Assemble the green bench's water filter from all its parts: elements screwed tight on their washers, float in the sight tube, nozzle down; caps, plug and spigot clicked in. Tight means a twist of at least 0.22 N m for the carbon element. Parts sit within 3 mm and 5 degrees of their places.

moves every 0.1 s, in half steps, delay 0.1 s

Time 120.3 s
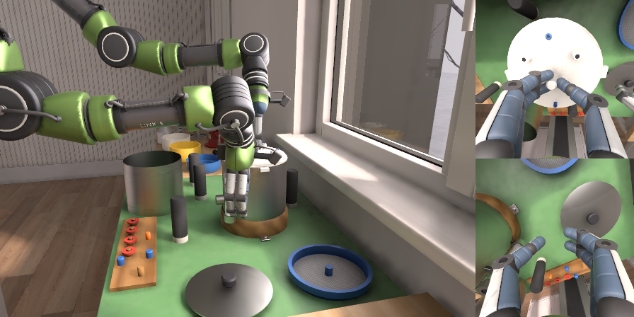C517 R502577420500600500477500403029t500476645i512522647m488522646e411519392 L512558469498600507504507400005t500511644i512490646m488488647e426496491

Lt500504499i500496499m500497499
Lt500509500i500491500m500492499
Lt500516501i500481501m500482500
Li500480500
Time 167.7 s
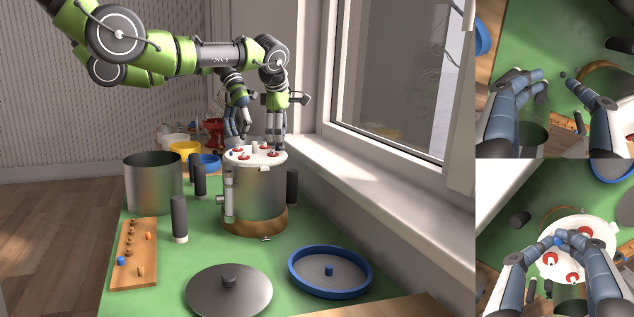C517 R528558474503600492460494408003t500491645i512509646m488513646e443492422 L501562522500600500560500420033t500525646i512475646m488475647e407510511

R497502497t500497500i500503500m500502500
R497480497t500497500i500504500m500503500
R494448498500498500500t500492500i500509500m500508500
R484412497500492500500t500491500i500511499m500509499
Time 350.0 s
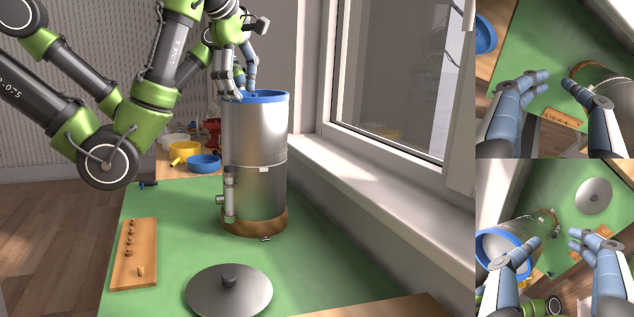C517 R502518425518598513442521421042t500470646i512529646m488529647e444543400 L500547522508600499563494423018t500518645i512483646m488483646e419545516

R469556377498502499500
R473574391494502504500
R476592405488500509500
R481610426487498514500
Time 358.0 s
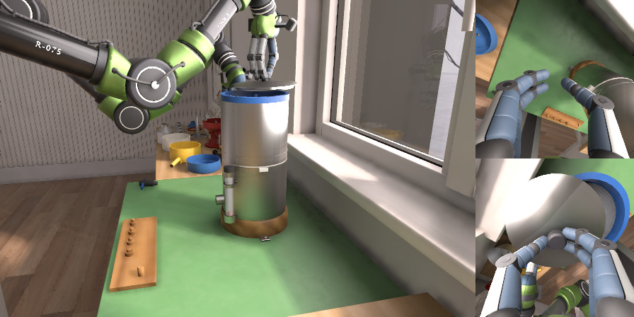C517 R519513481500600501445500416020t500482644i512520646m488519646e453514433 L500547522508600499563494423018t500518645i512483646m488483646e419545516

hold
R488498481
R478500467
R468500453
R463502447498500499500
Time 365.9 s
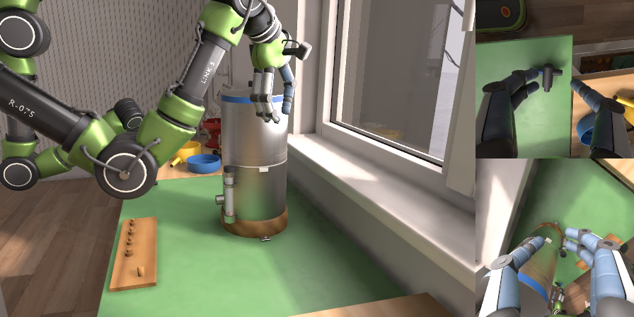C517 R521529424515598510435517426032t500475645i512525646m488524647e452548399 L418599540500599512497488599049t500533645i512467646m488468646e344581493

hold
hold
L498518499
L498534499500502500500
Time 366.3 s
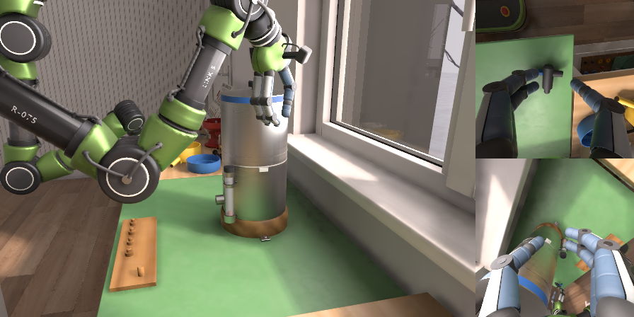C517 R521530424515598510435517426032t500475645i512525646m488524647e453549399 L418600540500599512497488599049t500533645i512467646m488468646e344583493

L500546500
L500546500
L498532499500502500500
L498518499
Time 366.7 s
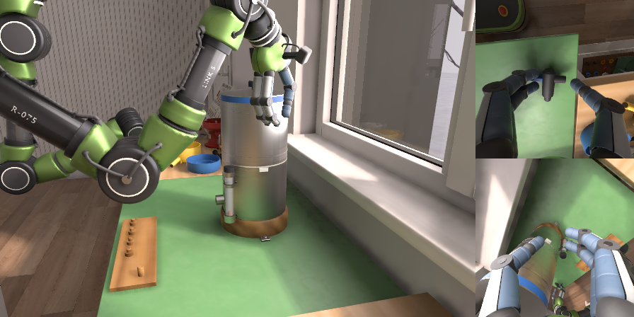C517 R521530424515598510435517426032t500475645i512524646m488524647e453549399 L418606540500599512498488599049t500533645i512467646m488468646e342583492

hold
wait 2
Lt500496500i500505500m500505500
hold
Lt500496500
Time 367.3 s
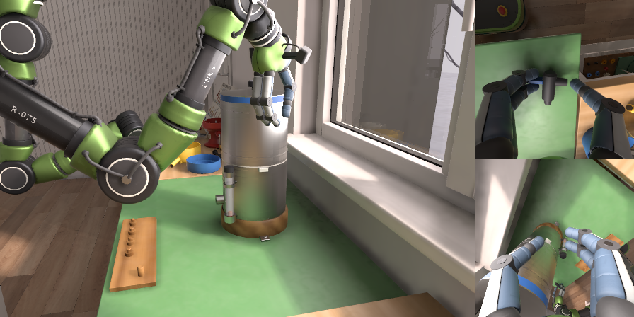C517 R521530424515598510435517426032t500475645i512524646m488524647e453549399 L418608540500599512498488599045t500532645i512469646m488470646e341583492

Lt500496500i500505500m500504500
Lt500496500i500505500m500504500
Lt500496500m500504500
Lt500500501i500500501m500500501
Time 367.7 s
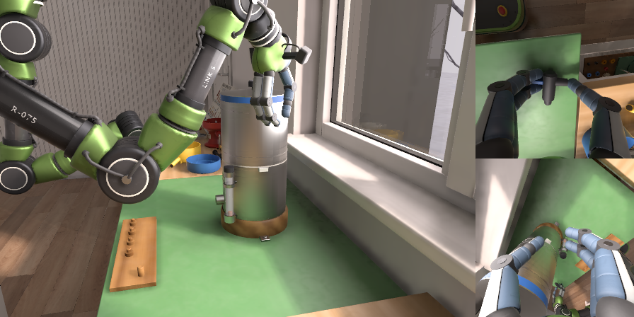C517 R521530424515598510435517426032t500475645i512524646m488524647e453549399 L418608540500599512498488599037t500528645i512474647m488474647e341583492

Lt500494499i500504499m500504499
Lt500488496i500509497m500509497
Lt500484494i500513496m500513496
Lt500485495
Lt500485495i500513496m500513496
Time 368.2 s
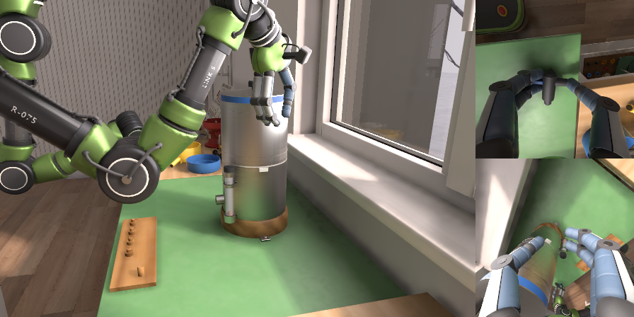C517 R521530424515598510435517426032t500475645i512524646m488524647e453549399 L418608540500599512498488599034t500526644i512475646m488475646e341583492

Lt500485496
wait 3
L498492499
L498478499
L498466499
L500462500
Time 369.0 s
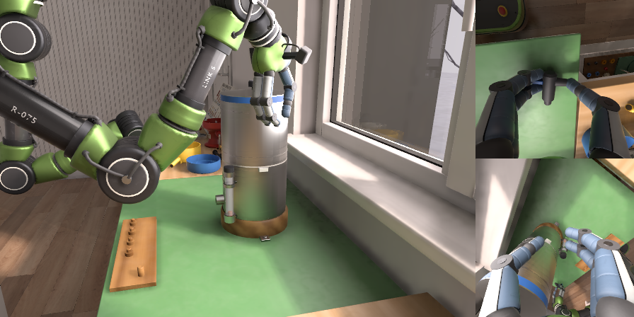C517 R521530424515598510435517426032t500475645i512525646m488524647e453549399 L418607540500599512498488599034t500526645i512475646m488475646e341583492

L500470500
L498482499
hold
L498496499
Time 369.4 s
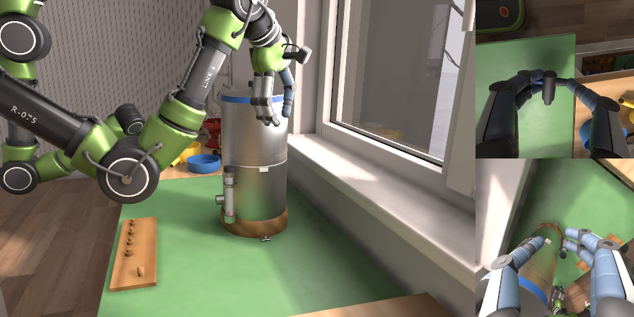C517 R521530424515598510435517426032t500475645i512524646m488524647e453549399 L418602540500599512498488599034t500526645i512475646m488475646e343583492

hold
hold
hold
L510496484490498499500
L522494467480498497500
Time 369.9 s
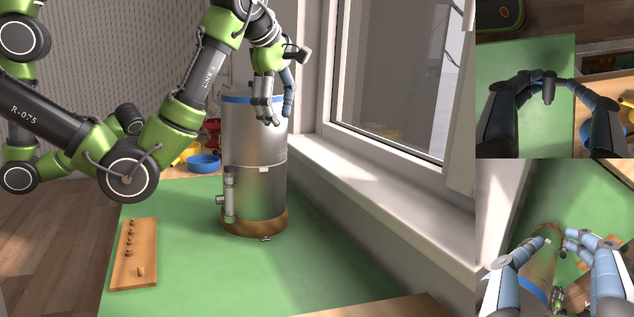C517 R521530424515598510435517426032t500475645i512525646m488524647e453549399 L419601540500599511498489599034t500526645i512475646m488475646e344583493

L539490444463496496500
L549486426452498492500
L560484409446502483500
L565482400445506475500
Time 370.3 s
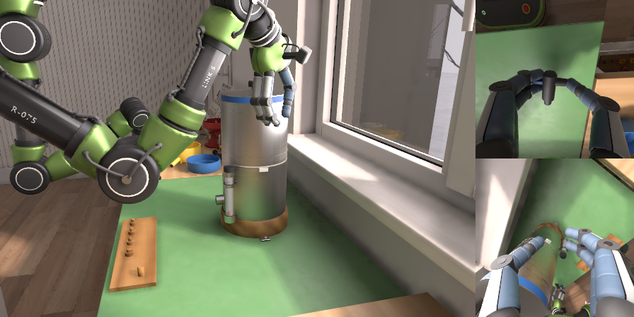C517 R521530424515598510435517426032t500475645i512525646m488524647e453549399 L426600529504599489497511599034t500526645i512475646m488475646e352584495

L563482397445506468500
L563484399445504468500
R496498499 L561486405442500473500
L560486409438498478500
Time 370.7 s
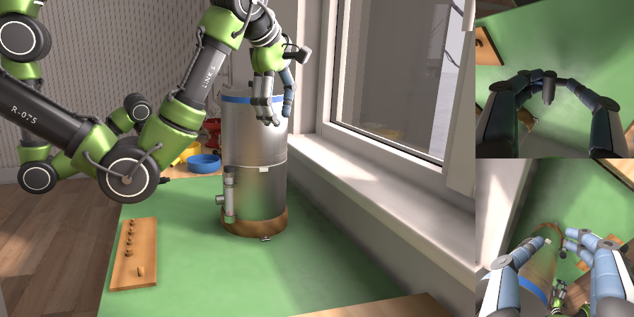C517 R521530424515598510435517426032t500475645i512525646m488524647e453549399 L437598512519590461503539592034t500526645i512475646m488475646e355585496

L558486412436496484500
L557488416436496490500
L555488415436496497500
L555490415435498503500
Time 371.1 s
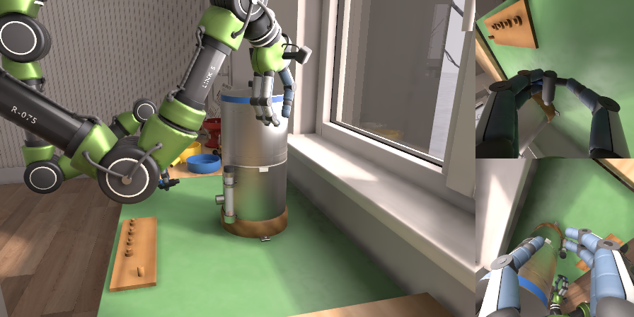C517 R521530424515598510435517426032t500475645i512525646m488524647e453549399 L446596499525573436505565576034t500526645i512475646m488475646e358585497

L557488416435500509500
L558490414436502514500
L560490413437504516500
L561490411439506517500
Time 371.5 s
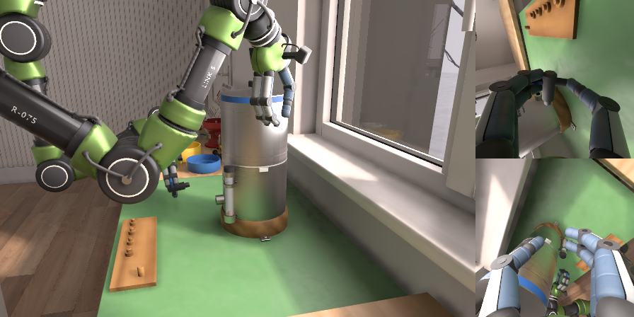C517 R521530424515598510435517426032t500475645i512525646m488524647e453549399 L456593483521544413501589545034t500526645i512475646m488475646e367584500

L562488407439504510500
L560490407439500504500
L552496417446496498500
L545504433456494497500
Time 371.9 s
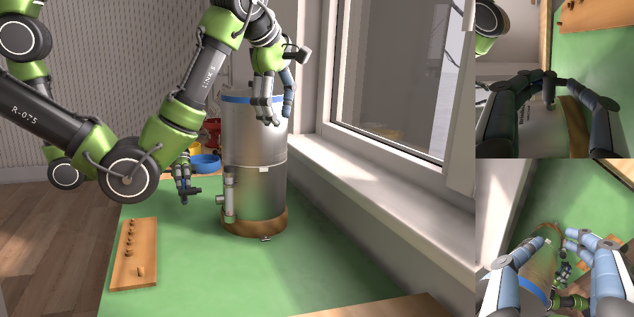C517 R521530424515598510435517426032t500475645i512524646m488524647e453549399 L466591469518514403497599514034t500526645i512475646m488475646e374583501

L532518458472496496500
L522528478
L511526493
L505516498
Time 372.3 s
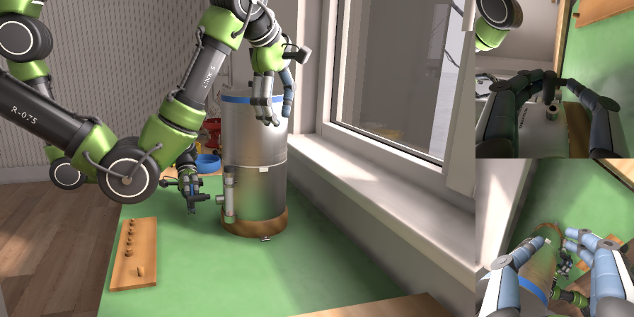C517 R521530424515598510435517426032t500475645i512524646m488524647e453549399 L471595463520502402499600502034t500526645i512475646m488475646e375583501

L500506500
hold
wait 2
L508502501500498500500
L516504502
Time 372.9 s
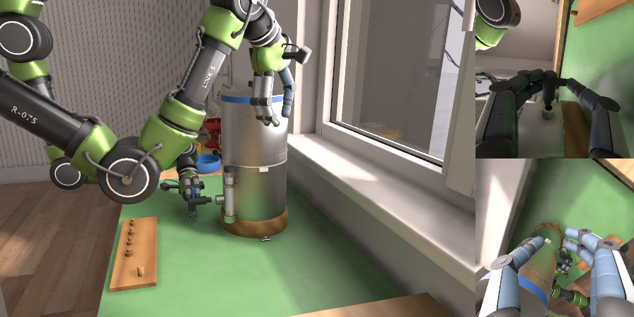C517 R521530424515598510435517426032t500475645i512525646m488524647e453549399 L471595463520502402499600502034t500526645i512475646m488475646e375583501

L522504503
L522502503
L514500503
hold
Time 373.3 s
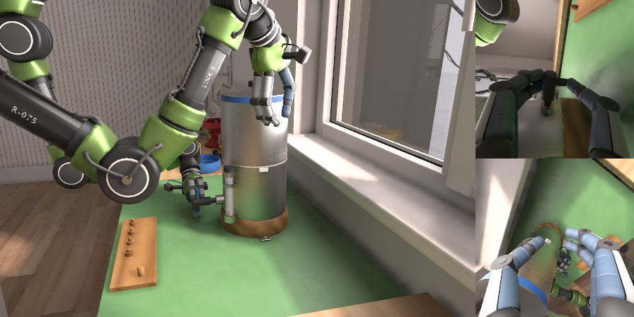C517 R521530424515598510435517426032t500475645i512524646m488524647e453549399 L474596464521502402499600502034t500526645i512475646m488475646e378583501

hold
hold
L508498501
L518498504
L528498505
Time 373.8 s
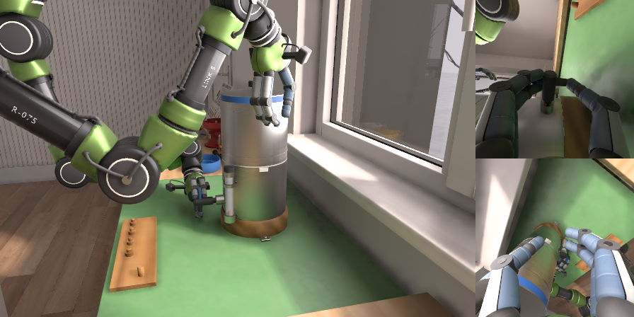C517 R521530424515598510435517426032t500475645i512525646m488524647e453549399 L475596464521502402499600502034t500526645i512475646m488475646e379582501

L528500505
L521498505
hold
L509500503
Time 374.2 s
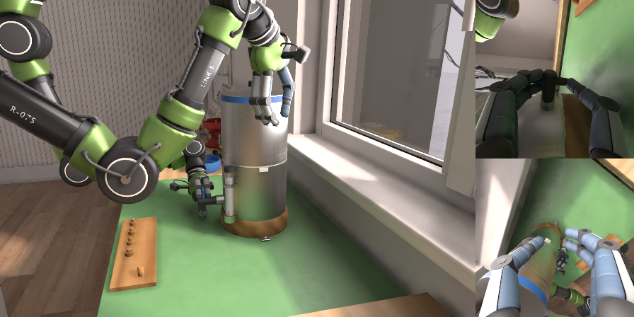C517 R520530424515598510435518426032t500475645i512525646m488524647e452549399 L478596464519502402499600502034t500526645i512475646m488475646e383581502

L502500501
L494500500
L488498498
L488498498
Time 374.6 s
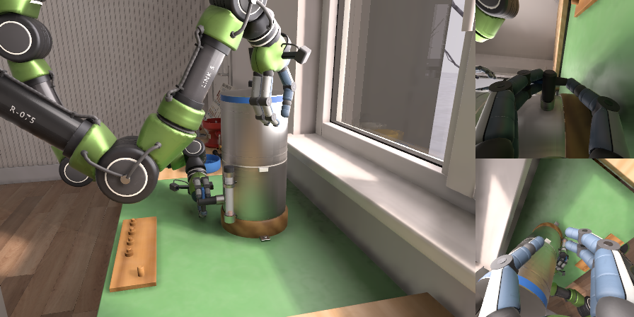C517 R521530424515598510435517426032t500475645i512525646m488524647e452549399 L477596464520502402499600502034t500525645i512475646m488475646e382582502

hold
hold
hold
L496500501t500492498i500507499m500507499
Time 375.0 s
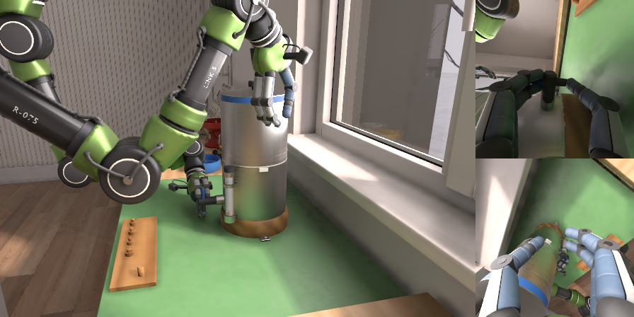C517 R521530424515598510435517426032t500475645i512525646m488524647e453549399 L477596464521502402499600502034t500526645i512475646m488475646e381582502

L500500500t500499500i500500501m500500501
Lt500501500i500499500m500499500
L499498504t500503500i500498500m500498500
L495496520t500504500i500497499m500497499
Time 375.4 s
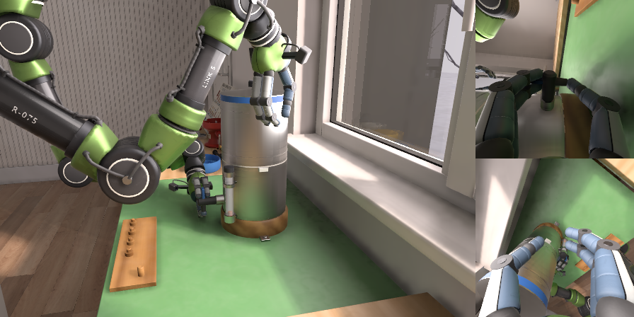C517 R521530424515598510435517426032t500475645i512524646m488524647e453549399 L477596465521502402499600502037t500527645i512473647m488473647e381582502

L487490538i500497500m500497500
L471478547m500497500
L449464548i500498500m500498500
L428448543t500501500
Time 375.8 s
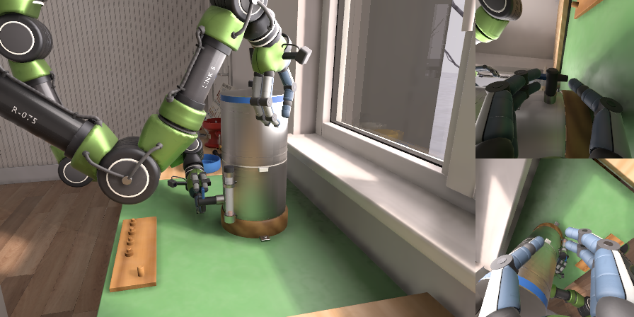C517 R521530424515598510435517426032t500475645i512525646m488524647e452549399 L474594471521502402499600502044t500530645i512470647m488470647e379582503

L415438542t500502500m500499500
L426440553i500499500
L447446566
L468460567
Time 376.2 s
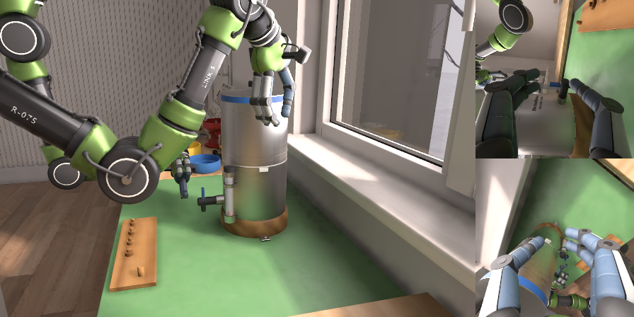C517 R521530424515598510435517426032t500475645i512524646m488524647e453549399 L462584479521502402499600502046t500532645i512469647m488469647e372584502

L482472557
L490482535
hold
hold
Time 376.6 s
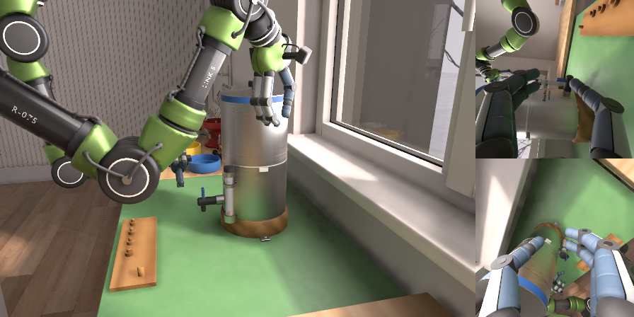C517 R521530424515598510435517426032t500475645i512525646m488524647e453549399 L460581486521502402499600502046t500532645i512469647m488469647e373583504

hold
hold
hold
hold
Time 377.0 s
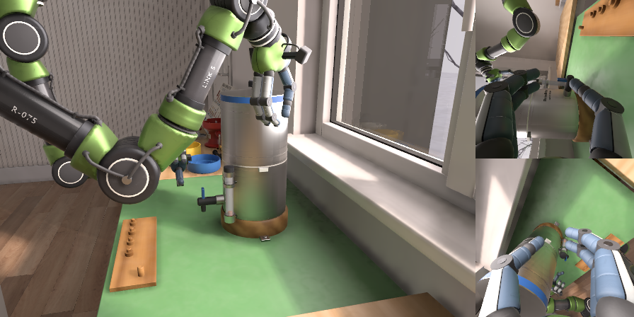C517 R521530424515598510435517426032t500475645i512524646m488524647e453549399 L460581486521502402499600502046t500532645i512469647m488469647e373583504

hold
hold
hold
hold
